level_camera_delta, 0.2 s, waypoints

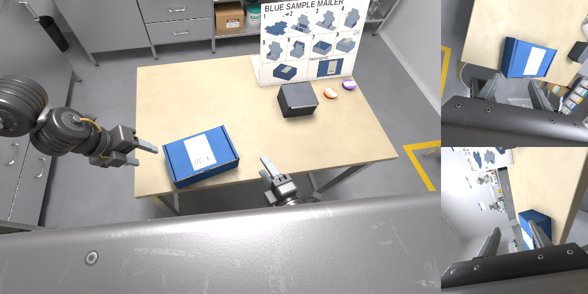R 126 588 232, -36 24 90, 10 97 -22, 60. L -208 535 245, 44 88 17, 82 -47 33, 60. Base. Head -6 63. Camera 1577, 0 89 45, 100 0 0

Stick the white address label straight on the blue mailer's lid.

R499500499500500500500 L499500500 B500500500
